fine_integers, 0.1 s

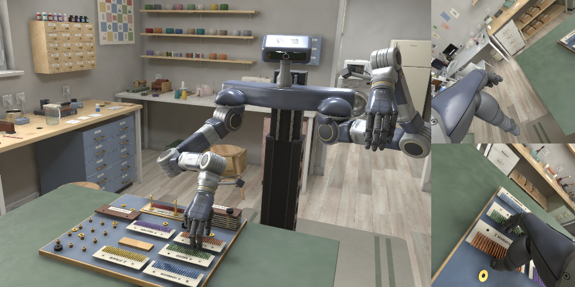R 565 -116 867, 0 0 -100, 100 -1 0, 67, tips 15 6 125, 24 87 126, 6 88 125, -10 40 66, -22 39 60. L 443 323 1211, 0 0 -100, -100 0 0, 96, tips 15 12 123, 21 -106 124, 4 -106 125, -13 -107 122, -28 -104 102. Base. Camera 1509 271 1482, -90 -34 -29, -36 93 3
56538,-11619,86696,-22274,-22104,-22,6687,1503,557,12479,2366,8724,12563,606,8764,12539,-1000,3996,6592,-2150,3903,5959,44294,32324,121149,22196,-22192,-6,9600,1504,1200,12308,2110,-10567,12423,400,-10620,12530,-1255,-10688,12155,-2815,-10437,10222,0,0,0

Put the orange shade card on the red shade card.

56619,-11645,86053,-22281,-22104,-36,6714,1510,540,12494,2330,8686,12563,602,8707,12529,-1006,4027,6567,-2108,3893,5897,44285,32331,121139,22196,-22192,-11,9600,1504,1200,12308,2110,-10567,12423,400,-10620,12530,-1255,-10688,12155,-2815,-10437,10222,-3,-2,0
